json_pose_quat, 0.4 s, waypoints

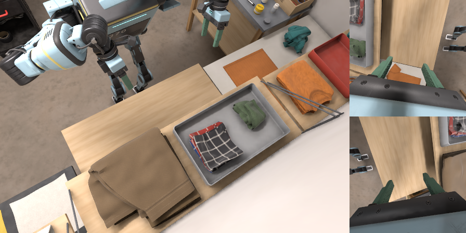R 468 -180 1248, 33 17 -93, 94 0 34, 78. L 467 205 1251, 31 -21 -93, -94 10 -34, 78. Base. Camera 877 -314 1988, -25 27 -93, 53 84 10
{"right": {"position": [0.468, -0.180, 1.248], "rotation": [0.062, 0.684, 0.704, 0.180], "gripper": 0.078}, "left": {"position": [0.467, 0.205, 1.251], "rotation": [0.048, -0.645, 0.739, -0.186], "gripper": 0.078}, "base": [0.000, 0.000, 0.000]}

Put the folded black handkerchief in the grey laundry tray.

{"done": true}
